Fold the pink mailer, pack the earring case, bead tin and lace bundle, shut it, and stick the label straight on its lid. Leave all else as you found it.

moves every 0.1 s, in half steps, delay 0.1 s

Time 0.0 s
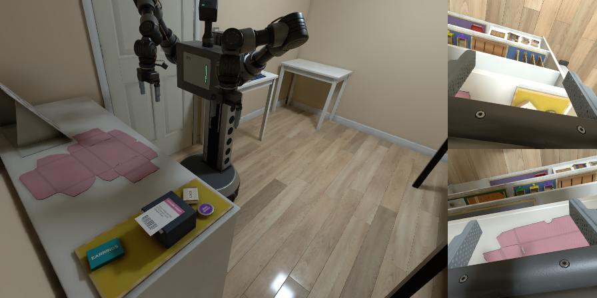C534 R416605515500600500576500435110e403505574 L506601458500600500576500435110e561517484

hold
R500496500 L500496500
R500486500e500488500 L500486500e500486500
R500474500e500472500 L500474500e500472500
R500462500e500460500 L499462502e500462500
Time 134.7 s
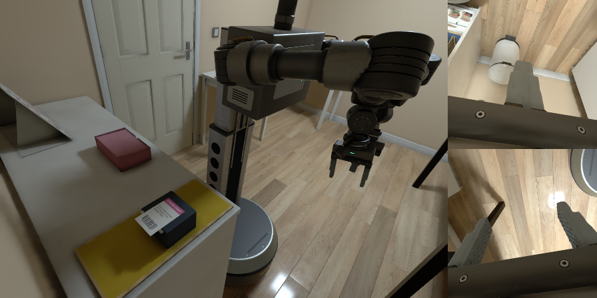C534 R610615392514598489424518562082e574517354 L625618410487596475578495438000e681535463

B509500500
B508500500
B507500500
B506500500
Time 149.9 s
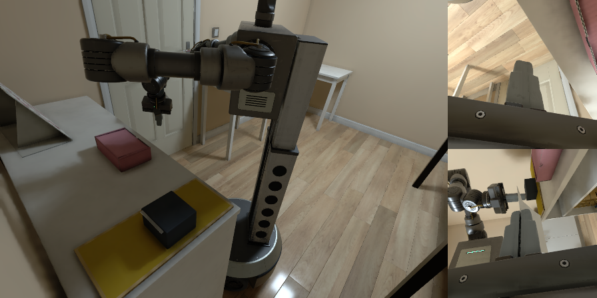C534 R412610550503510401488599509000e476563610 L436618472495596528400495499000e427535396

R493496477504502498500 L480492490497490498500
R482494448511506496500 L457484480494480495500
R474490419516510492500 L445478473492474494500
R469488406519514489500 L440478469491470493500
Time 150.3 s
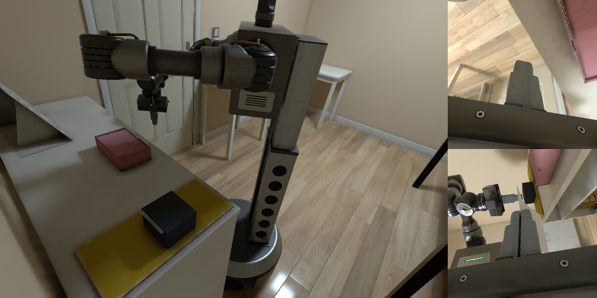C534 R409609543500515401490598514000e475561610 L431616470494597524401497490000e428533395

R470486398520516490500 L438476469491468493500
R474486399520518490500 L439476471491470493500
R477484399519522489500 L439476471491470493500e502470504
R478484397517526491500 L438480469491470493500e503458510
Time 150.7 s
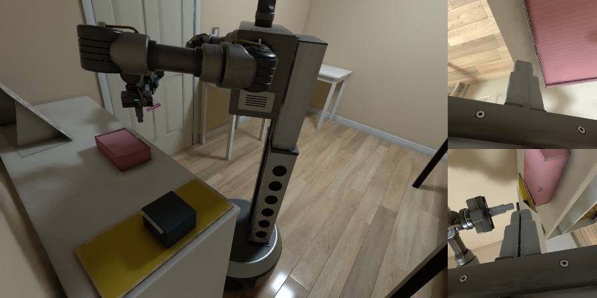C534 R403606522490529405500596529000e470555608 L417611463495598517405501468000e428528393

R480482398517532491500 L438484469492470494500e503462512
R480482398517538488500 L436488468492472494500
R482484403517546488500 L436496465492474494500e499488517
R482488415517554491500 L436500465492474494500e500480523
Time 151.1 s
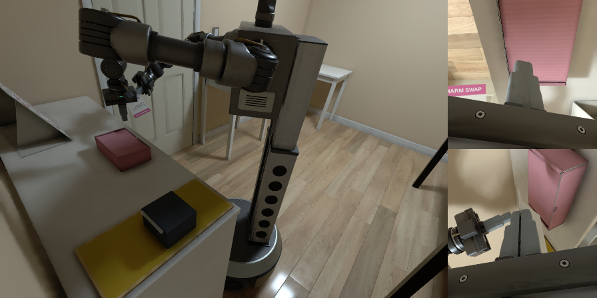C534 R399602500471542414517591538000e464553603 L404608456498599510415504448000e429522396

R485492435515558494500e458490450 L436502468494474495500e498486529
R485498451512560497500e455494440 L438502469492476497500
R485504463512560501500 L444502472492478497500
R486512472511562509500 L450502474494482495500
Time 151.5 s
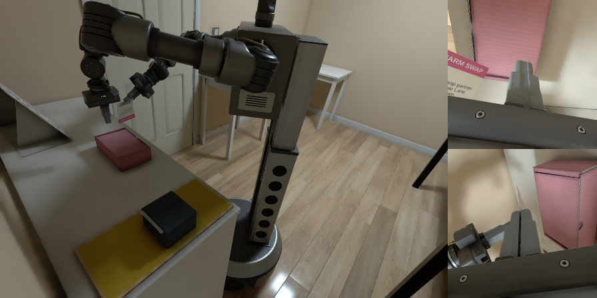C534 R396602486441551437536586536000e456551592 L391608450501600505426504433000e428519401

R488518473509560517500 L469500484497488498500
R494526468507558523500e464548393 L489500494
R503534460504556528500e457520363
R511542456503554532500e454490331 L502502501
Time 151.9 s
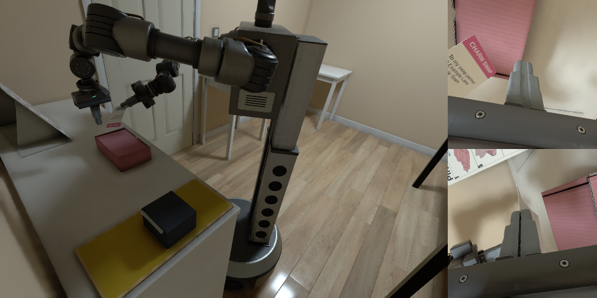C534 R395606480415544471538589524000e447558573 L385608447502600503431504428000e428521406

R520546452501550538500 L504518501
R529544446498546542500 L505534504
R535538451496536538500 L506540505
R534530463497528530500 L507536508
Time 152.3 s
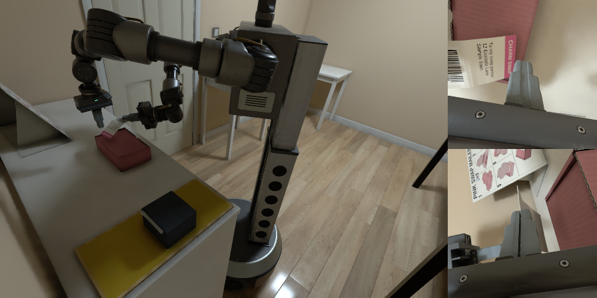C534 R400615469402519502519597513000e441558535 L386613447502600503431504428000e427523406

R521516483498516516500 L505522506
L502508504
hold
hold
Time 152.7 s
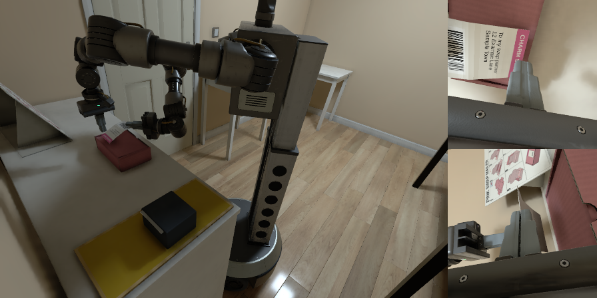C534 R403617465401509511510599510000e446565520 L387617448502600503431503428000e427526407

hold
R501500498
hold
hold
hold
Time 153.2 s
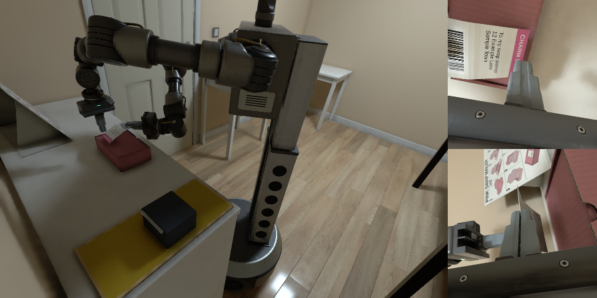C534 R403618465401509511510599510000e446565520 L387617448502600503431503428000e427526406

R504516501 L502524504
R507530501e509524495 L504548505
R504534501e511526493 L504560505
R500528500e509518492 L501554506
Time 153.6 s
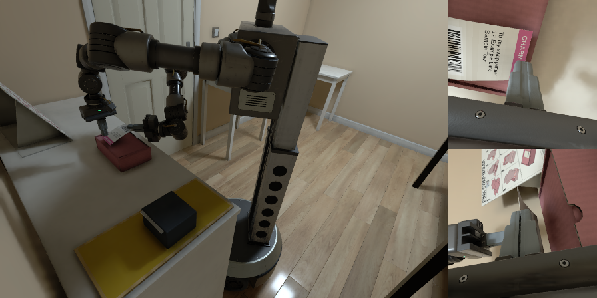C534 R404622465401509511510599510000e446568519 L387623449502600503431503428000e427530407

R502528501e509516492 L502548504
R502524501e508514493 L502538501
R502516501e505510494 L501522498
Re501504498
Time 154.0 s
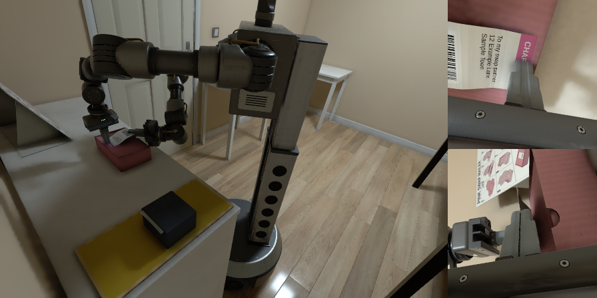C534 R404627466401509511510599510000e448571518 L387632449502600503431504428000e426537409

hold
hold
R500498500500498500514
R500496500
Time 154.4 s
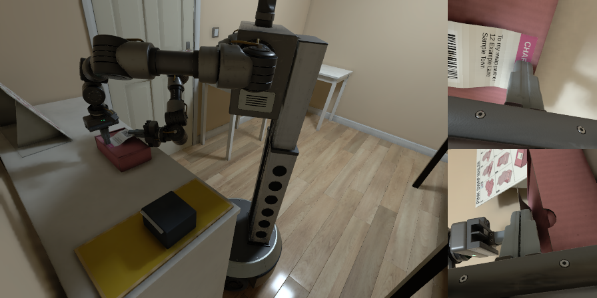C534 R404627466401509511510599510001e448572518 L387632449502600503431503428000e426537409

hold
R504498498500500500500
R522496497
R541496499e505512504
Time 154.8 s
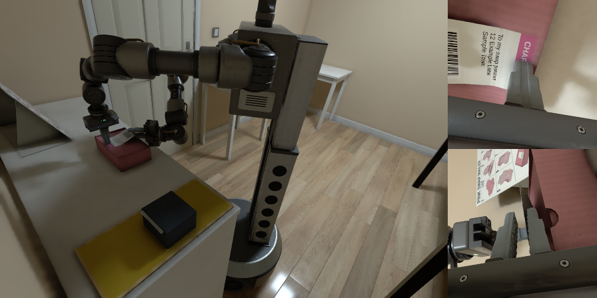C534 R405627466401509510510599510014e448571518 L387633449502600503431503428000e426537409

R538500519501500498500e501516521
R527508541505500496500e496512538
R511522544508500493500
R497534533509502492500
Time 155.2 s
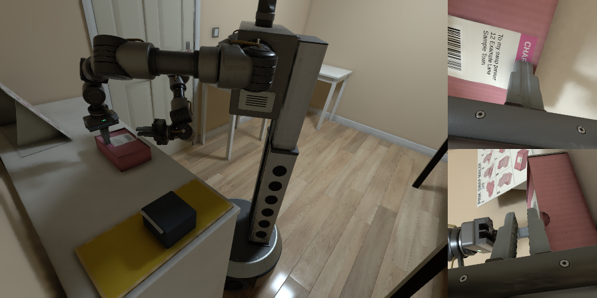C534 R412628472401511510513598513014e448574524 L387633449502600503431503428000e426537409

R486534512509502492500
R483526492506500495500 L502506501
R489512489 L510506510
R496504495 L521506522
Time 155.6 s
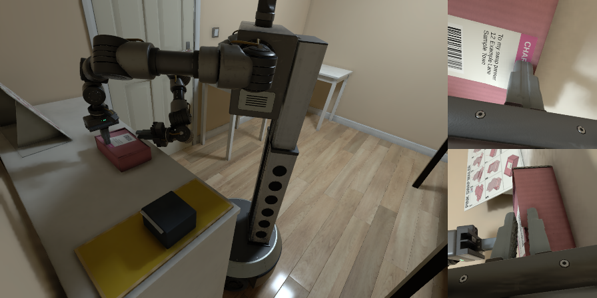C534 R410634472402514511516597518014e449576524 L387633450502600502431503428000e426537409

L530506530
L536508535
L533508533
R497500500 L532508534
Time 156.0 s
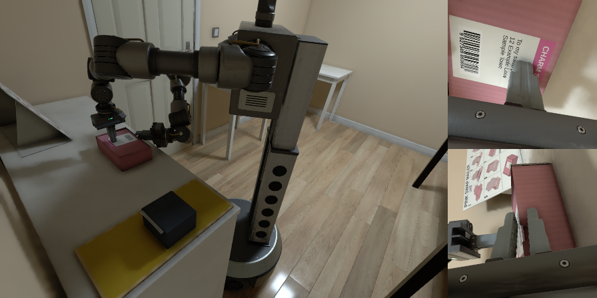C534 R410634472402515512516597518014e449577524 L393633455501600501431502428000e426537411

R497500498 L533508536
L533508536e500500513
L535508537
L536508535
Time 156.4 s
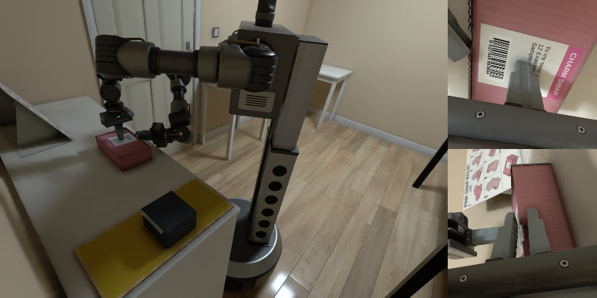C534 R410634472402515512516597518014e449576524 L399633461501600502431502428000e426537413

L534508534
L531508532
L523508526
hold
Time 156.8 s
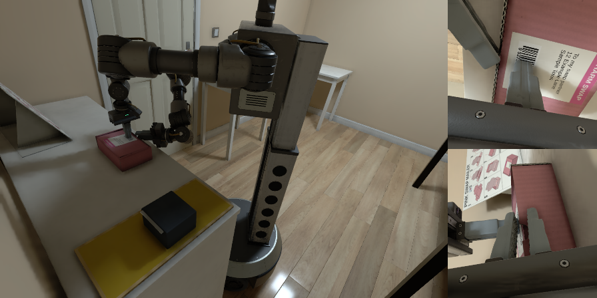C534 R410634472402515512516597518014e449576524 L404633466501600502431502428000e427537415

L507508508
hold
hold
R511486499500500500536 L498490499
R522470497 L489474489
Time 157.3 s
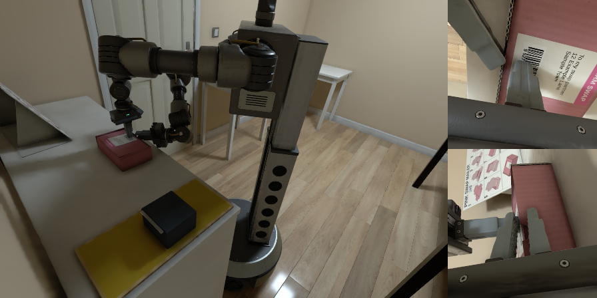C534 R410634472402515512516597518014e449576524 L404633467501600502431502428000e427538416

R521444499 L464472462
R514424498 L444484439
R507428498 L432494427
R504446498500500500500 L434500431
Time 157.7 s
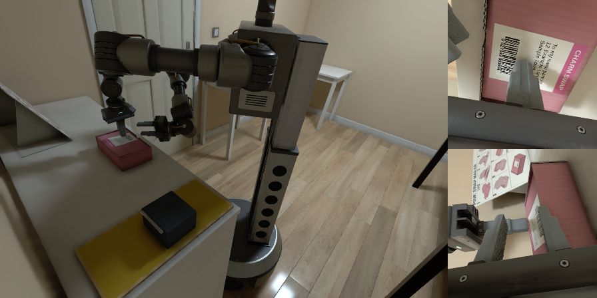C534 R414623472402515512517597518047e447573527 L397629460502600503431503428000e426535411

R502468501 L456516456
L482530481
L497524498
hold
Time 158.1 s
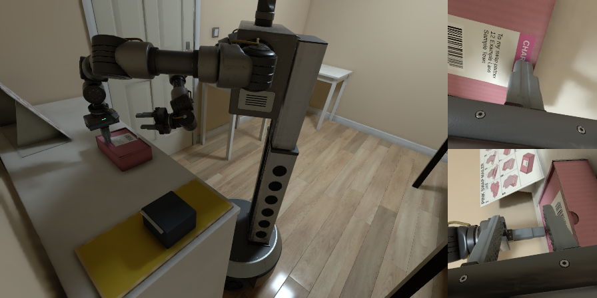C534 R414615472402515511517597518050e446571530 L388632450503600503431504428000e426537409

hold
hold
hold
hold
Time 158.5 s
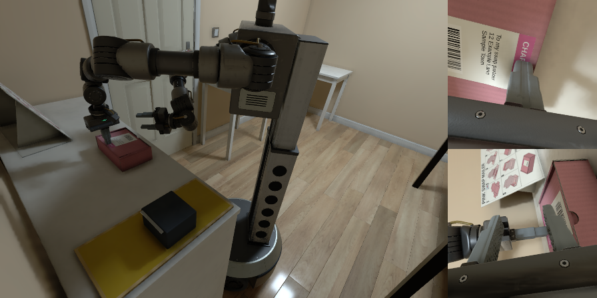C534 R414616472402515511517597517050e446571530 L388633450502600503431503428000e426538409

hold
R497502500
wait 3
L500486500500500500540
L502462501500500500540e499468492
L513434500500500500540e502448481
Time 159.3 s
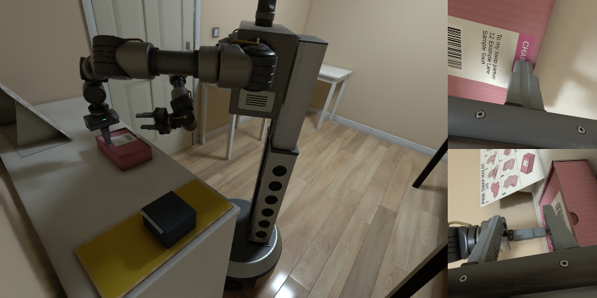C534 R414616472402515511517597518050e446571530 L388631450502600503431504428000e426537409

R502498501 L532420497500500500540e504440468
L545414494500500500535
L550422494
L542436495e512444469
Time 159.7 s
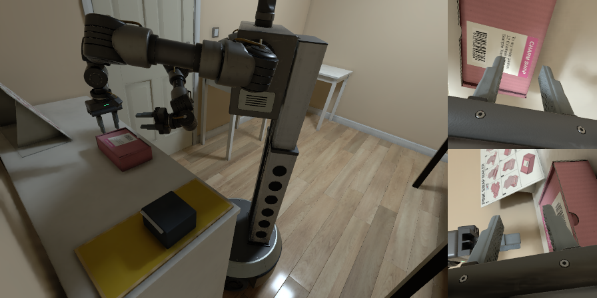C534 R414616472402515512517597518050e446571530 L395614449502600503431503428049e427525402

L531454496e511450483
L518474499e508466493
L507492501e503490500
hold
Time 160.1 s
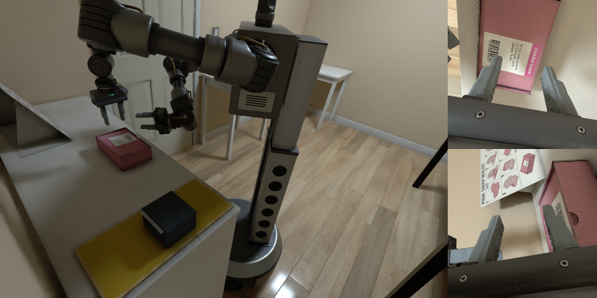C534 R414616472402515511517597518050e446571530 L400606448502600503431503428049e429516398

hold
hold
hold
hold
hold
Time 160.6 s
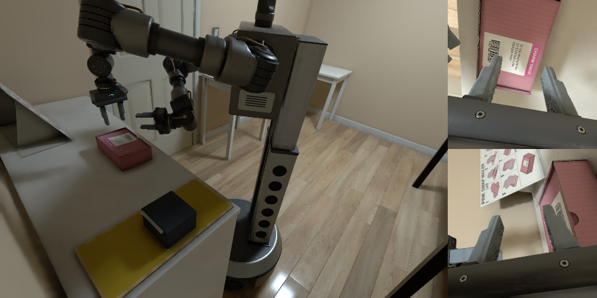C534 R414616472402515512517597518050e446571530 L400606448503600503431504428049e429516398

hold
hold
hold
hold
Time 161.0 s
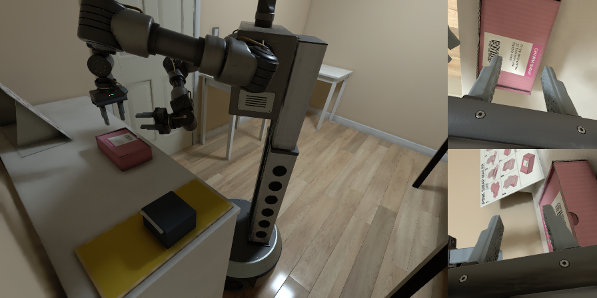C534 R414616472402515512517597518050e446571530 L400606448503600503431504428049e429516398

hold
hold
hold
hold
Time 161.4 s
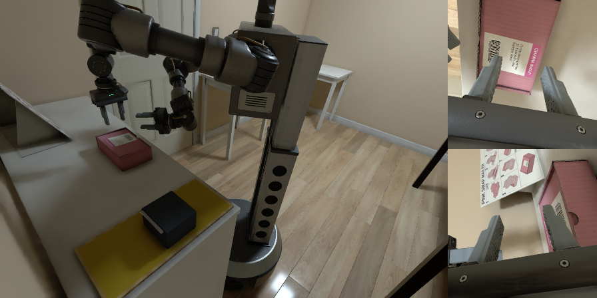C534 R414616472402515512517597518050e446571530 L400606448503600503431504428049e429516398

done
